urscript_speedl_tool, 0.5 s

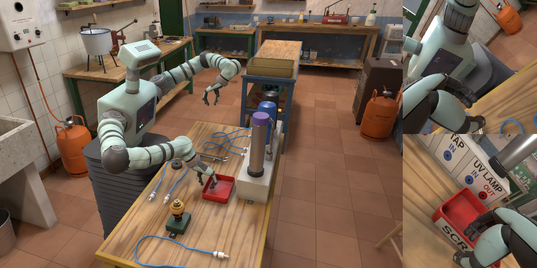R 7 777 907, 0 100 0, 94 0 -33, 29, tips 13 19 104, 18 61 105, 3 61 105. L 40 579 1303, -1 99 -14, 100 0 -4, 23, tips 13 -22 104, 20 -57 105, 5 -57 105. Base. Camera 1662, -1 50 86, 100 2 0

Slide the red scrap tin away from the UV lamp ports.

speedl(in_tool([0.000, 0.000, 0.001, 0.00, 0.00, 0.00]), a=5) # right
rq_move(201) # right
set_thumb([0.000, 0.012, 0.000]) # right
set_index([0.000, -0.017, 0.000]) # right
set_middle([0.000, -0.016, 0.000]) # right
speedl(in_tool([0.000, 0.000, 0.000, 0.00, 0.00, 0.00]), a=5) # left
rq_move(183) # left
set_thumb([0.000, 0.000, 0.000]) # left
set_index([0.000, 0.000, 0.000]) # left
set_middle([0.000, 0.000, 0.000]) # left
set_base([0.000, 0.000, 0.000])
